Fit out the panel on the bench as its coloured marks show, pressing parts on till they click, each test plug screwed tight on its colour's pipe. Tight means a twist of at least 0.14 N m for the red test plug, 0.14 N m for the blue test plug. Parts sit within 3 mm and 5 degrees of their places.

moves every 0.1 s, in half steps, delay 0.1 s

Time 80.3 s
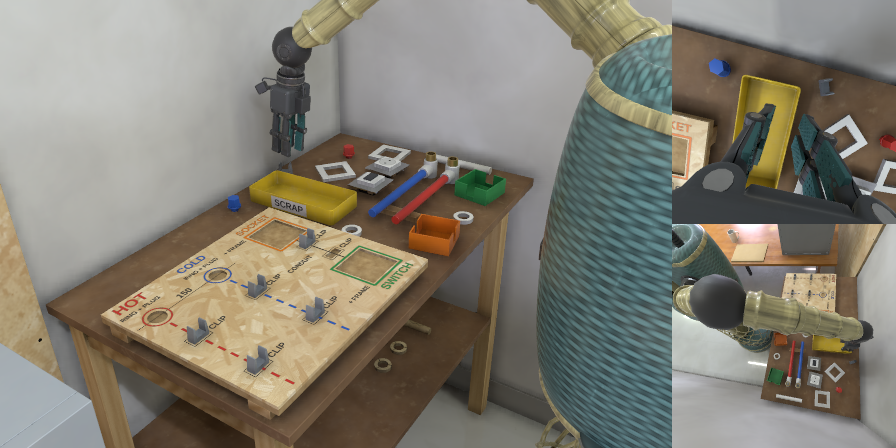C530 R468649612488599504558504582034e566523569

R489498561504464502500e518550543
R489504564505464504500
R489512564505464504500
R489528557505466504500
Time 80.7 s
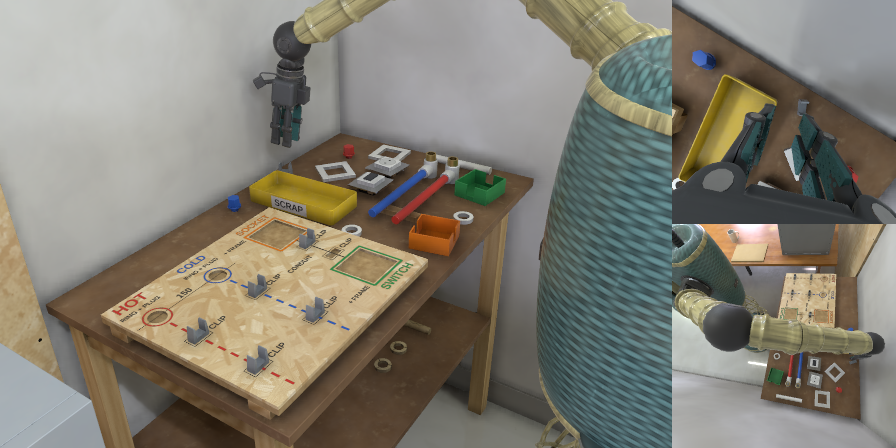C530 R465650626485599503533502594034e569534578

R490556549505472504500
R493568532504482502500
R496556515501492502500
R498532501501498502500
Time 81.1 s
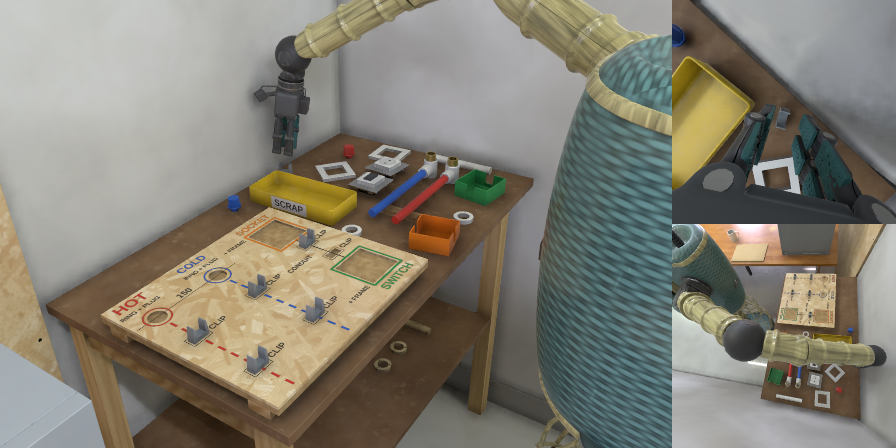C530 R463661635484599502516500599034e568547583

R500512497
hold
hold
hold
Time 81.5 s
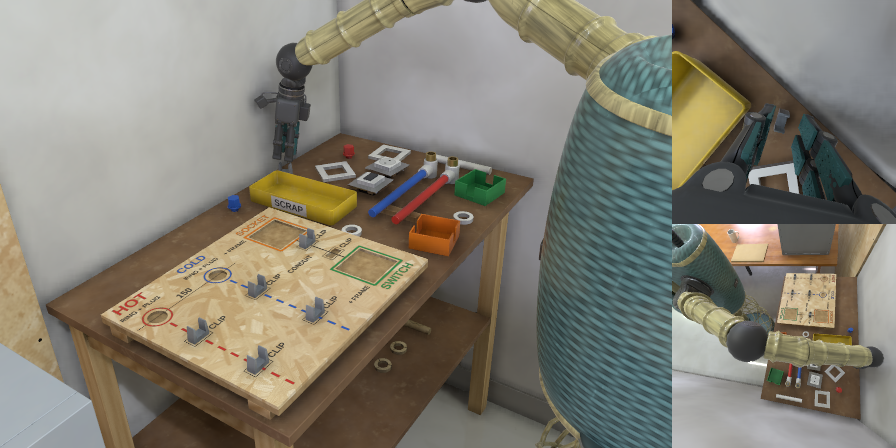C530 R463664635483598503516500599034e567550584

hold
hold
R499496496
hold
R500498497
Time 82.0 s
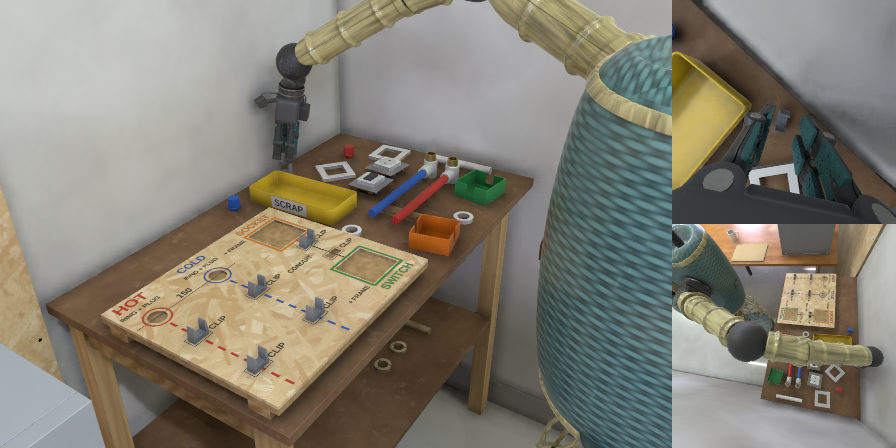C530 R463664635483598503516500599034e567550584

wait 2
R499510498
R498522497
R496534498500502500500
R496538498
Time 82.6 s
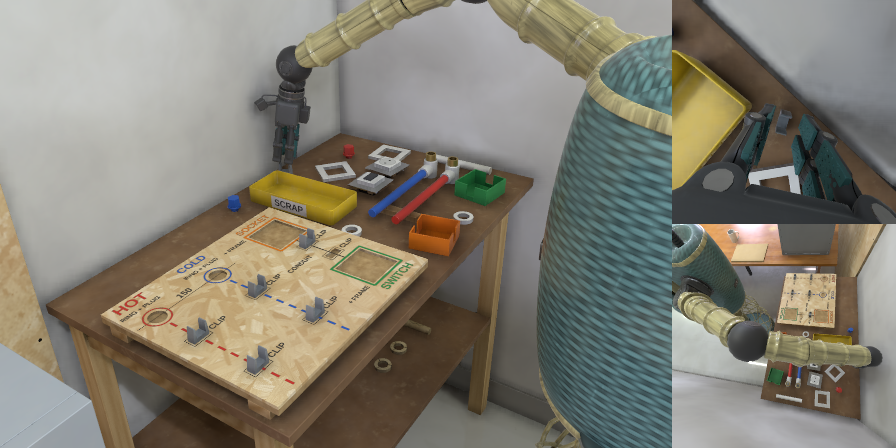C530 R463667635483598503516500599034e566552584

R498534497
R500522497
R502510499
R500502500
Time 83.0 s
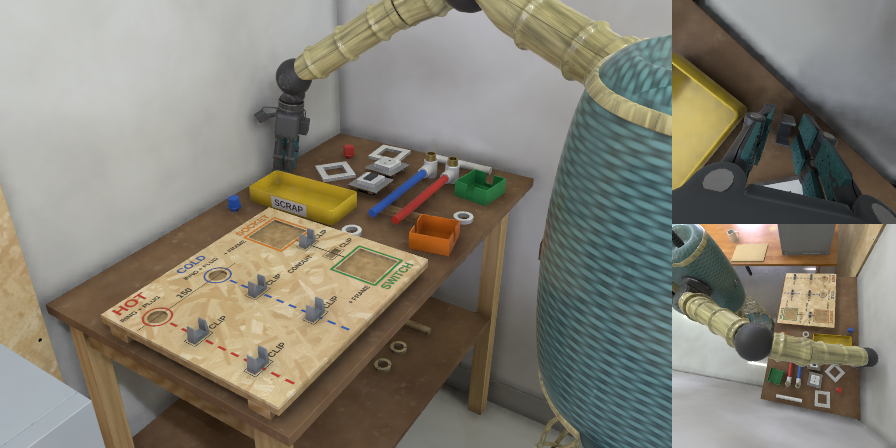C530 R463673634483599503517500599034e564555584

hold
R499498498500500500466
hold
hold
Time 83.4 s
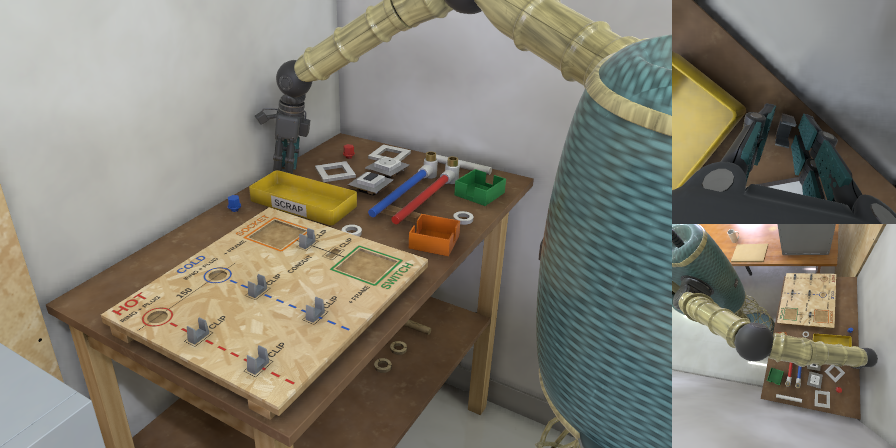C530 R463674635483599503517500599029e564555584

hold
hold
hold
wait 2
R500478500
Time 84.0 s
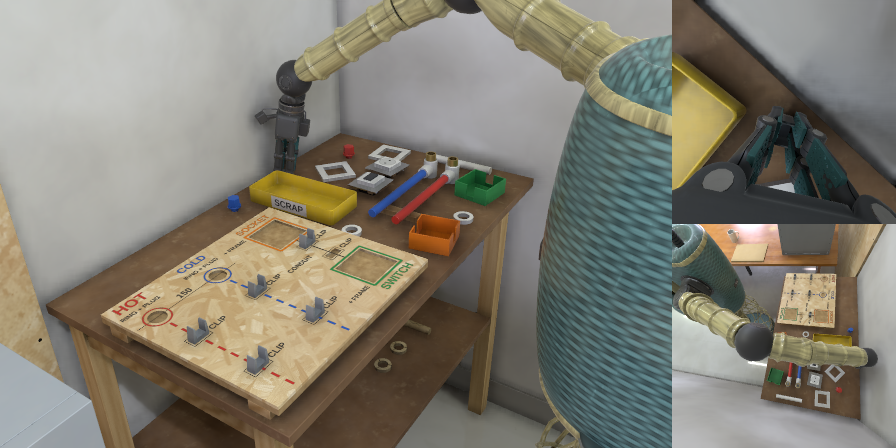C530 R463674635483598503517500599015e564555584

R500454497e514474500
R503426490500498500500e522456497
R508412480500494500500e527442493
R512412458500488497500e532432490
